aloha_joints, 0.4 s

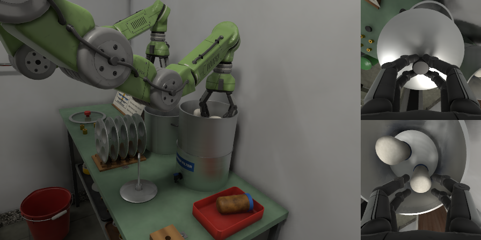R joints -16 51 0 67 104 165 162, 633 -40 1045, 0 0 -100, 75 -67 0, 45, tips 18 -30 147, 18 30 147, -18 31 146, -18 -31 147. L joints 10 18 81 18 113 156 -137, 578 290 1112, 0 0 -100, 50 -87 0, 6, tips 19 10 145, 18 -12 145, -18 -13 145, -18 13 145. Torso joints 781. Base. Camera 95 -605 1319, 53 77 -36, 83 -55 6
[0.183, 0.307, 1.405, 0.309, 1.976, 2.720, -2.395, 0.05, 0.019, 0.010, 0.145, 0.018, -0.012, 0.145, -0.018, -0.013, 0.145, -0.018, 0.013, 0.145, -0.278, 0.898, -0.004, 1.175, 1.821, 2.887, 2.826, 0.36, 0.018, -0.030, 0.147, 0.018, 0.030, 0.147, -0.018, 0.031, 0.146, -0.018, -0.031, 0.147, 0.781, 0.000, 0.000, 0.000]

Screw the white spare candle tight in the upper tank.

[0.183, 0.308, 1.406, 0.307, 1.975, 2.720, -2.396, 0.00, 0.015, -0.014, 0.131, 0.029, 0.023, 0.122, -0.008, 0.025, 0.118, -0.007, -0.024, 0.120, -0.279, 0.815, 0.199, 1.044, 1.860, 2.843, 2.172, 0.34, 0.018, -0.030, 0.147, 0.018, 0.030, 0.147, -0.018, 0.029, 0.146, -0.018, -0.030, 0.147, 0.781, 0.000, 0.000, 0.000]
